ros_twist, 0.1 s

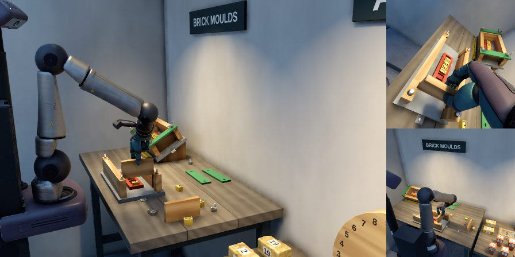R 372 58 142, -2 2 -100, 10 99 2, 12, tips 15 33 124, 24 60 126, 6 61 126, -10 43 56, -22 42 51. Base. Camera -68 -1269 575, 45 87 -22, 89 -46 -2

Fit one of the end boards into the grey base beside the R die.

twist: {linear: {x: -0.001, y: 0.000, z: -0.110}, angular: {x: 0.00, y: 0.00, z: 0.00}}
gripper: {position: 0.000}
thumb: {thumb_x: 0.000, thumb_y: 0.000, thumb_z: 0.000}
index: {index_x: 0.000, index_y: 0.000, index_z: 0.000}
middle: {middle_x: 0.000, middle_y: 0.000, middle_z: 0.000}
ring: {ring_x: 0.000, ring_y: 0.000, ring_z: 0.000}
little: {little_x: 0.000, little_y: 0.000, little_z: 0.000}
cmd_vel: {linear: {x: 0.000, y: 0.000}, angular: {z: 0.00}}
